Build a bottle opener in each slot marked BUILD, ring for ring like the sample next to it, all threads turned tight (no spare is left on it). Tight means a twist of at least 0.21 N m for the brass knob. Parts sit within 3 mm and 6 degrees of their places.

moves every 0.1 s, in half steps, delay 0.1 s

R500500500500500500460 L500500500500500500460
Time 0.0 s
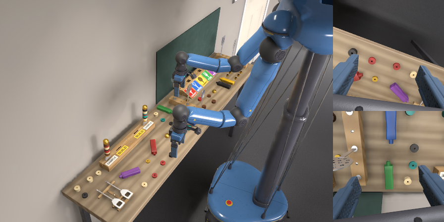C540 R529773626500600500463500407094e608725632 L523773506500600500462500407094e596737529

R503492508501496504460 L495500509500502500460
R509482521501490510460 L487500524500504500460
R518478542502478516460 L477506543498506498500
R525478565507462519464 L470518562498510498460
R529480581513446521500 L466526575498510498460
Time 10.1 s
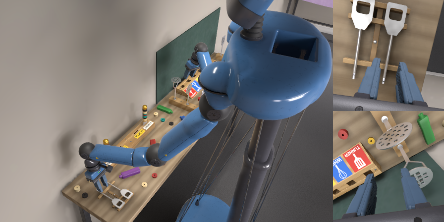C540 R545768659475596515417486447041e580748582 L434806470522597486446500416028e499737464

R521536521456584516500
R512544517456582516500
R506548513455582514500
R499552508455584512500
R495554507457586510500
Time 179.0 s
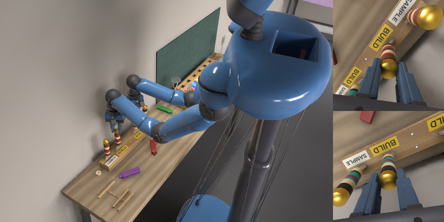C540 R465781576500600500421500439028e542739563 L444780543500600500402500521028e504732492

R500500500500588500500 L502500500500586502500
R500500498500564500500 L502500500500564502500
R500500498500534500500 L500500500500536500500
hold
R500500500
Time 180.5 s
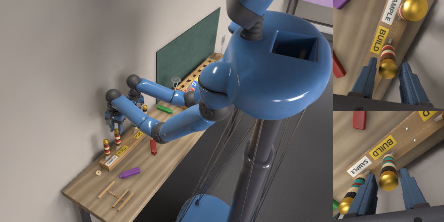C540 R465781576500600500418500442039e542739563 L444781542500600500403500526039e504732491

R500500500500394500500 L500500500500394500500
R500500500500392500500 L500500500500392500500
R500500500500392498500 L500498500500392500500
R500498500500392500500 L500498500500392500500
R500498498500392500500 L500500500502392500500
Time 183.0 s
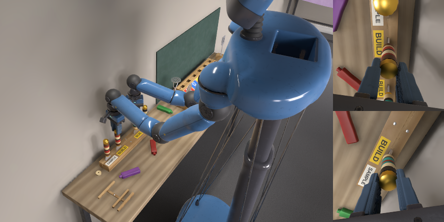C540 R465781576500600500400500500027e542739563 L444781543500600500435500576028e504732492

R502498500500510500500 L500500500500510500500
R502498500500478500500 L502500500500478502500
R502498500500448500500 L502500500500450502500
R502500498500422500500 L500498500500422500500
R500500498500402498500 L500498498500402500500
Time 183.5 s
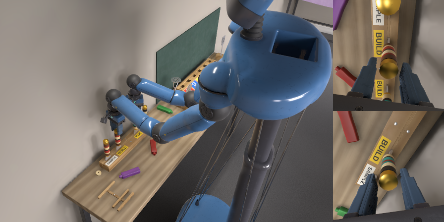C540 R465781576500600500402500478038e542739563 L444781543500600500421500561039e505732492

R500500500500394498500 L500500498500394500500
R500500500500392500500 L500500500500392500500
R500500500500392500500 L500498500500392500500
R500498500500394500500 L502498500500394500500
R502498500500394500500 L500498500500394500500
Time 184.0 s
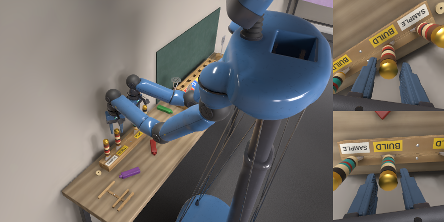C540 R465781576501600500467500406038e542739563 L444781542500600500406500465039e504732492

R502498500500392500500 L500500500500392500500
R500500500500392500500 L500500500500392502500
R500500500500396500462 L500500500500396502461
R500500500500414500500 L500500500502414500500
R500500500500436500500 L500498500502436500500
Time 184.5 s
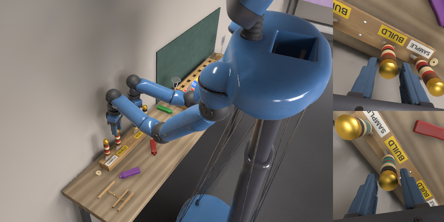C540 R465781576500600500561500421038e542739563 L444781543500600500479500402039e504732492

R500500500500464500500 L502500500500464500500
R500498500500492500500 L502500500500492500500
R500498500500524500500 L502500500500524500500
R500498500500552500500 L500500500500552500500
R502498500500578500500 L500500500500578500500
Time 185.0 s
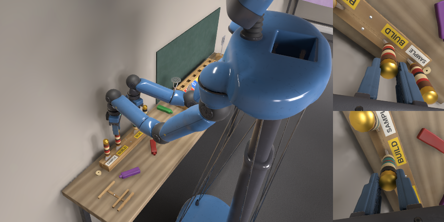C540 R465781576501600500568500427027e542739563 L444781543499600500488500401028e505732491

R502498500500598500500 L500500500498598500500
R500498500500606500500 L502500500498606500500
R500498500500606500500 L502500498500606500500
R500498500500606500500 L500500498500606500500
R502498498500606500500 L500500500498606500500
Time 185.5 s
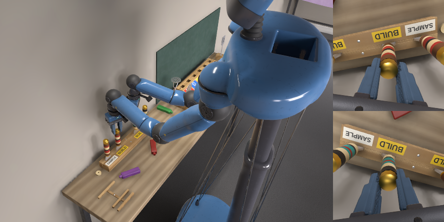C540 R465781576500600500481500402027e542739563 L444781543500600501412500452028e505732491

R502498498500608500500 L500500500498608500500
R500498500500608500500 L500500498498608500500
R500498500500606500500 L500498498500606500500
R500498500500604500500 L500498500500604502500
R500498500500588500500 L502498500500588502500
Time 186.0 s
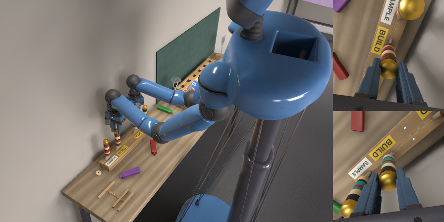C540 R465781576500600500406500465027e542739563 L444781542501600500413500549028e504732491

R502498500500564500500 L500498500500564502500
R502498500500534500500 L500498500500534500500
R502498500500512500500 L500498500500512500500
hold
hold
